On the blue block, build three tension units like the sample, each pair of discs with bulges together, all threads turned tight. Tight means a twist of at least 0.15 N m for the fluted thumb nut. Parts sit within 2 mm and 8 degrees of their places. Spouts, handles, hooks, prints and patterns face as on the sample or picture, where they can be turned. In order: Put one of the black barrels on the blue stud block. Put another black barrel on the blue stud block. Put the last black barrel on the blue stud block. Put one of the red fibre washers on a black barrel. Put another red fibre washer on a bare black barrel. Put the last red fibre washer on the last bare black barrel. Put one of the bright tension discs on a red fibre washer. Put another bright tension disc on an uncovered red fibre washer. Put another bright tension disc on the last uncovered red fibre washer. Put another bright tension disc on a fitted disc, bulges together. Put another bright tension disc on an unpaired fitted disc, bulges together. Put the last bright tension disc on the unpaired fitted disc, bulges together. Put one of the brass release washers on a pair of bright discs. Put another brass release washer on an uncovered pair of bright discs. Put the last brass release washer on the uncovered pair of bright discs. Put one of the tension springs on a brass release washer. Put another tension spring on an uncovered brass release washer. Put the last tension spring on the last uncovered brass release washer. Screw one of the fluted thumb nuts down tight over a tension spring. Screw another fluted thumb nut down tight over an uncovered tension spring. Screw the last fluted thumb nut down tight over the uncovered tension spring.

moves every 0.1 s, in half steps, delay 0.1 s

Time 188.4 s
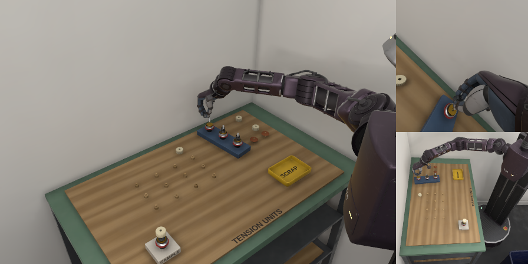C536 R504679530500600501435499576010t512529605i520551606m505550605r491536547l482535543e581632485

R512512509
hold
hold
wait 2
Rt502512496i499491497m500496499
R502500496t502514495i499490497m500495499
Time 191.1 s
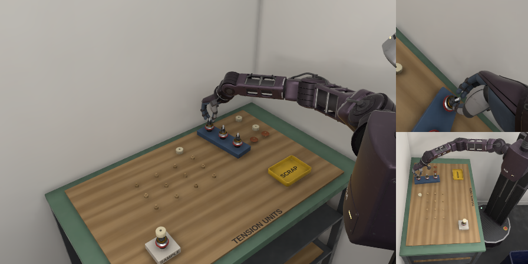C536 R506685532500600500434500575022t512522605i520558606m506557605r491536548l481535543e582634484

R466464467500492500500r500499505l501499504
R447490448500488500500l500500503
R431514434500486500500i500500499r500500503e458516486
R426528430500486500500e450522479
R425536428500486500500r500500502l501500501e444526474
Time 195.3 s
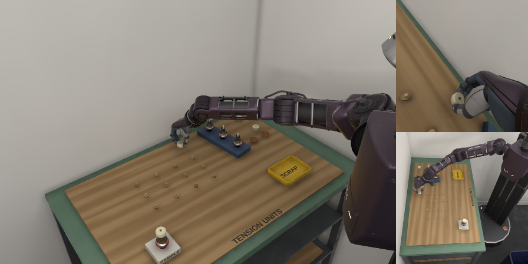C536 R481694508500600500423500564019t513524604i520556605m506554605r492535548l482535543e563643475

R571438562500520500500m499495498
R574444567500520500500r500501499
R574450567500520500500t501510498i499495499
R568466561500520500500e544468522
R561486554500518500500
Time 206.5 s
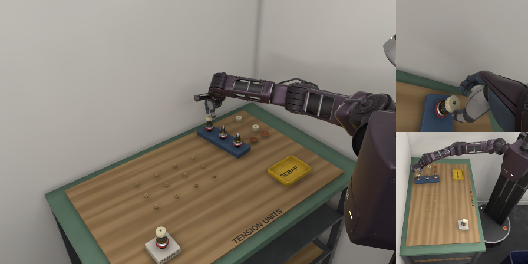C536 R506685535500600500483500599039t508513604i520564605m505564605r492534555l482533550e571637481

R472500520t506503500
R479500508t503504500
R488498488t501504500
R526498470t498502500e550504521
R563498468t497501500
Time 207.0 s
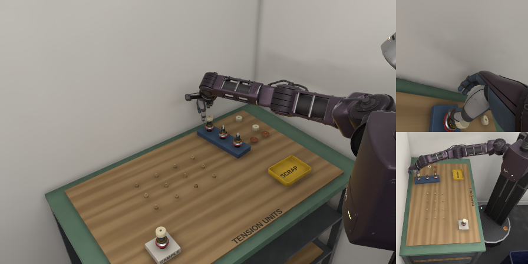C536 R499685536500600500483500599038t516513605i520564605m505564605r492534555l482533550e562636477

R569498509
R546498552
R510498550
R485500518
R486498485
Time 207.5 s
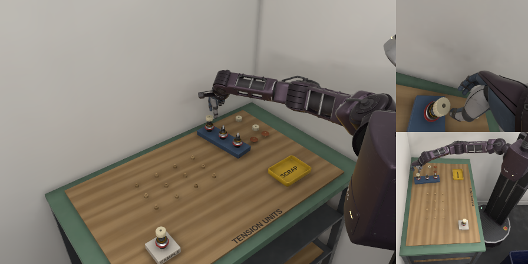C536 R510685541500600500483500599037t513514605i520564605m505564605r492534555l482533550e572636481

R497498469
R496498463t503497500
R483498466
R472498477t504496500
R463498490t506497500
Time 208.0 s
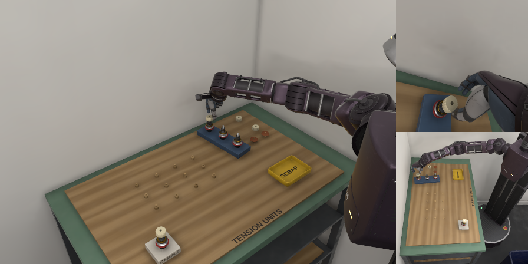C536 R507685536500600500483500599038t509514604i520564605m505564605r492534555l482533550e571637481

R465500508t507500500
R472500520t506503500
R480500510t503504500
R490498487t500503500
R526496470t498502500
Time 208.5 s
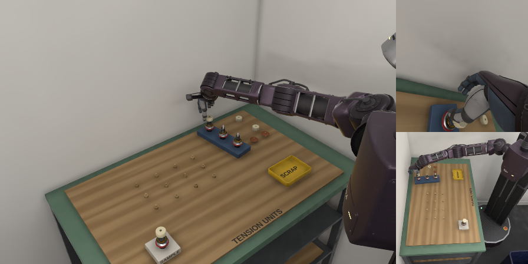C536 R500685537500600500483500599039t515512604i520564605m505564605r492534555l482533550e562636477

R563496468t497501500
R567498510
R545498554
R510500550
R487500517
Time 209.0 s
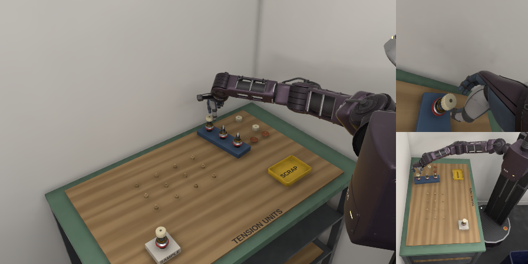C536 R510685538500600500483500599038t513514604i520564605m505564605r492534555l482533550e574637482

R488498484
R498496471
R495496465
R483498468
R469498477t504497501
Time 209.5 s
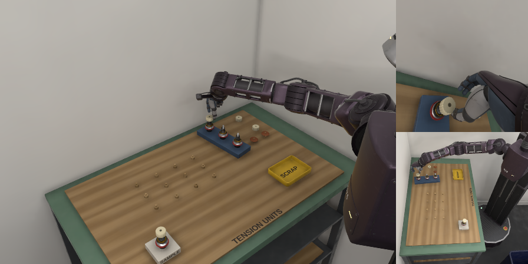C536 R509685538500600500483499599036t510516604i520564605m505564605r492534555l482533550e573637481

R463498490
R468498508t507500501
R474500518t507504500
R479500508t504505500
R486498490t501505499
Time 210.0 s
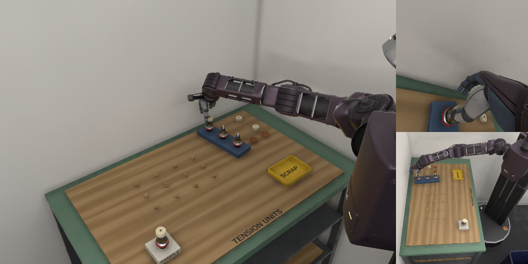C536 R501685537500600500483500599041t515510605i520564605m505564605r492534555l482533550e564637478

R523496476t498502500e544504518
R556498473t497500500e585506532
R554498481t497499500e572500526
R527498490
hold
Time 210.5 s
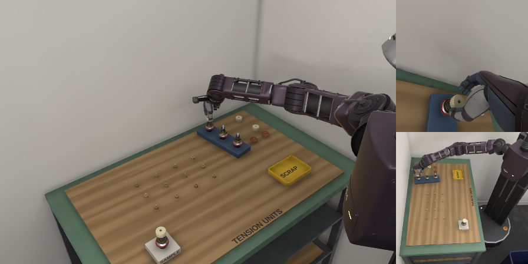C536 R507685533500600501484499599038t514514605i520564605m505564605r492534555l482533550e573637481

hold
hold
R516498530
R526498557
R512498549
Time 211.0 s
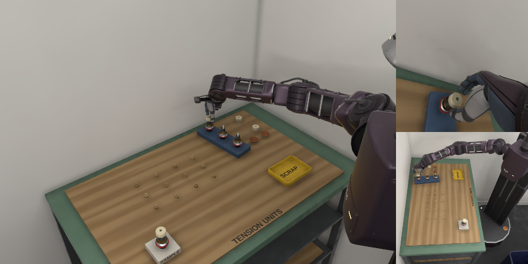C536 R508685535500600500483500599038t513514605i520564605m505564605r492534555l482533550e574637482

R488498515
R485496483
R496498467
R494498464
R485498467t504496500
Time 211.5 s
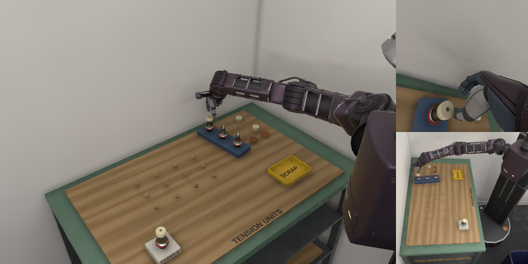C536 R509685538500600500483500599035t510517604i520564605m505564605r492534555l482533550e572637481

R472498477
R463498490t506497500
R466498507t508500501
R473498517t507504501
R479500508t504505500
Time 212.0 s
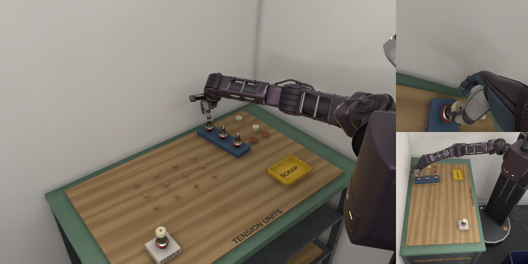C536 R502685536500600500483500599043t513509604i520564605m505564605r492534555l482533550e566637479

R488500488t501505500
R524498471t498502500
R563498468t497501500
R569496509t497500500
R546496552
